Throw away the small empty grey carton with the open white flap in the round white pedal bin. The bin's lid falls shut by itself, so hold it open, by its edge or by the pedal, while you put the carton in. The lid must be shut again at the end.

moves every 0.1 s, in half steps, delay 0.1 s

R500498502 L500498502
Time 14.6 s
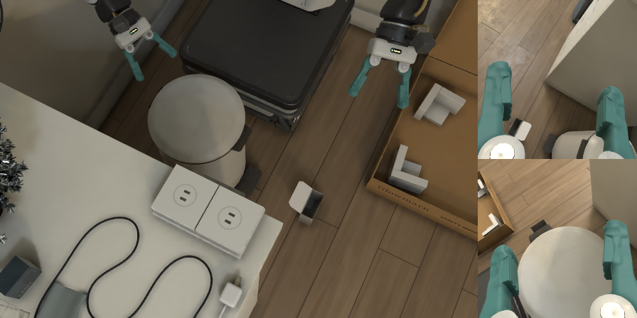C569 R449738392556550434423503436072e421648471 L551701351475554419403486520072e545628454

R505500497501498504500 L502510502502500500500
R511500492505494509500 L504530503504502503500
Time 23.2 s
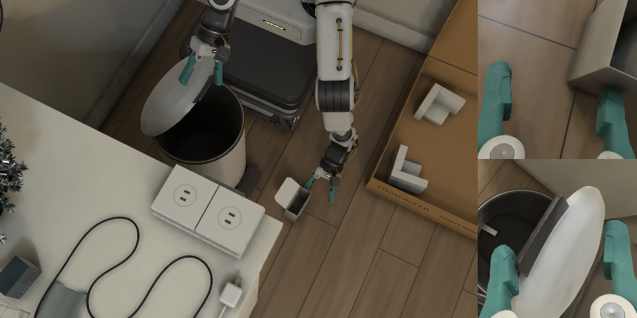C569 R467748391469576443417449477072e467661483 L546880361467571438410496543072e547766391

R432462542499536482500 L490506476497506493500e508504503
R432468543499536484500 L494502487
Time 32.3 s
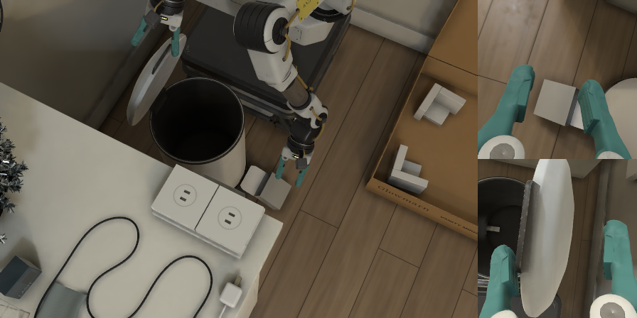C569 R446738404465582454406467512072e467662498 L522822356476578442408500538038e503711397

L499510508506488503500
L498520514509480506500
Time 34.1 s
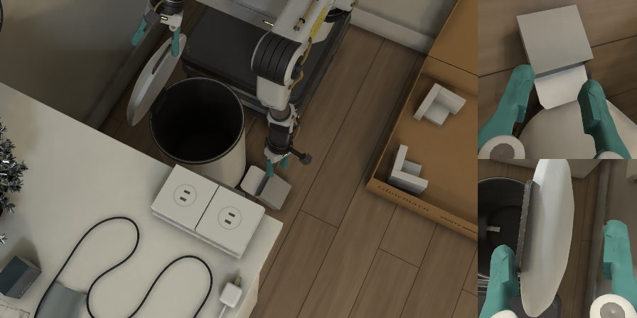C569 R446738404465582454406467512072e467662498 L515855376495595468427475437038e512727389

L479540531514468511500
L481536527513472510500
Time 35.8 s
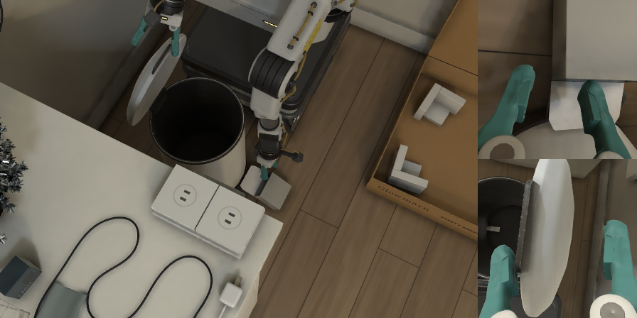C569 R446738404465582454406467512072e467662498 L511874380501597475446479418038e509746392

L505516495498500498500
L501512496498500498500
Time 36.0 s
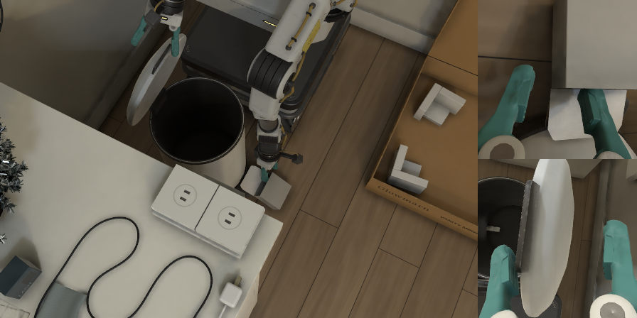C569 R446738404465582454406467512072e467662498 L512876379502597474446480418038e509748393

hold
hold
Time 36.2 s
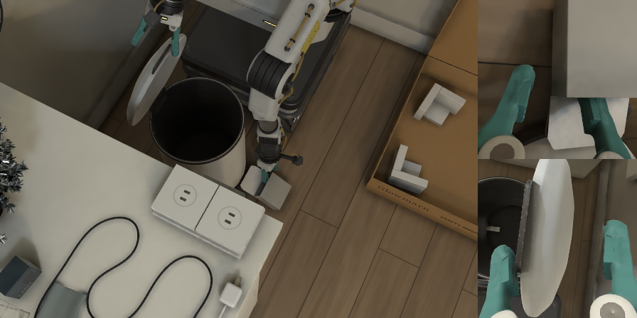C569 R446738404465582454406467512072e467662498 L512877379503597474446480418038e508749394

L502498498498498500462
hold
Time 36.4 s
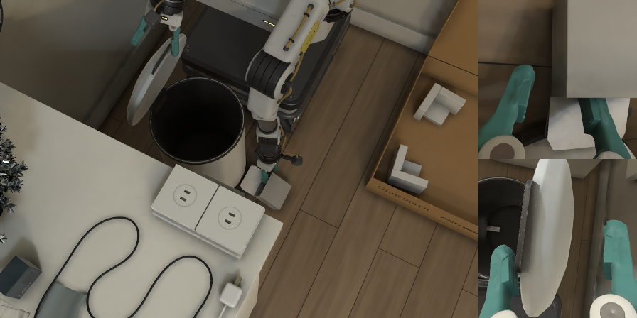C569 R446738404465582454406467512072e467662498 L512877379503596474446480418038e508749394

L502500498500500500500
hold
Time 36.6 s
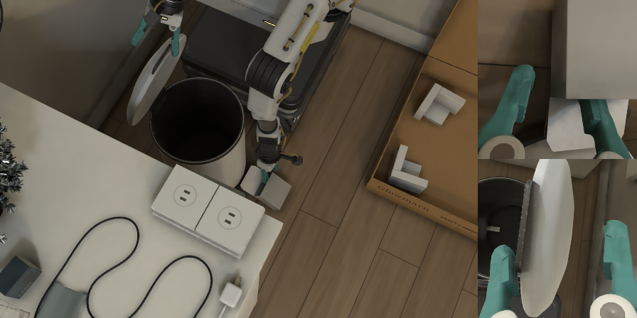C569 R446738404465582454406467512072e467662498 L512877379503596473447479418037e508749394

L502498500
hold
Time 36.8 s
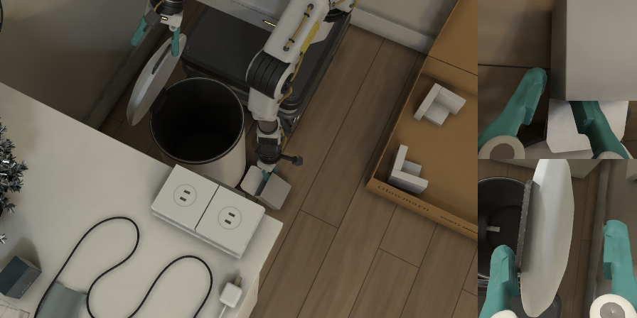C569 R446738404465582454406467512072e467662498 L512877379503596474446479418002e508749394

hold
hold
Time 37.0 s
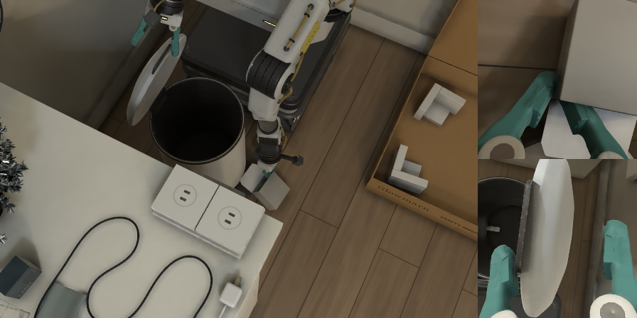C569 R446738404465582454406467512072e467662498 L512877379503596474446479418002e508749394

L504486499
L511474496
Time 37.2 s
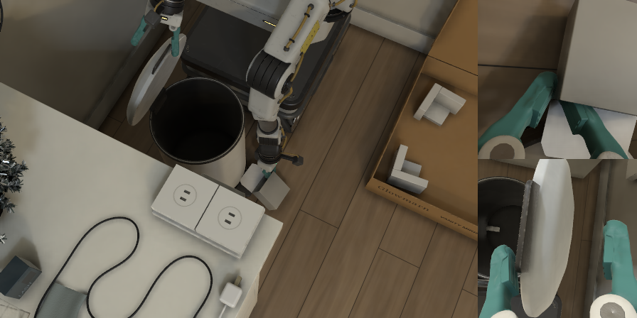C569 R446738404465582454406467512072e467662498 L513876379503596474446480418002e509748393

L517460493
L520450489
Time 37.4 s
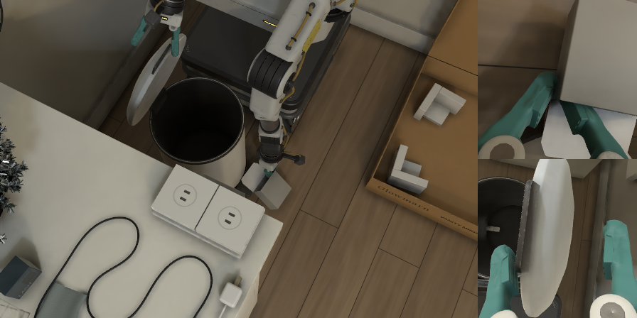C569 R446738404465582454406467512072e467662498 L514872378503596474446479418002e510744391

L520436487498506500500
L519424485496510499500
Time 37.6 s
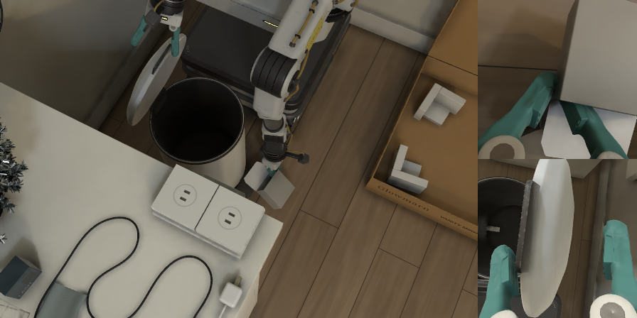C569 R446738404465582454406467512072e467662498 L516866377503596473445479419002e511738389

Re500500502 L513416482492514501500e518422487
L509416481492518501500e520422491
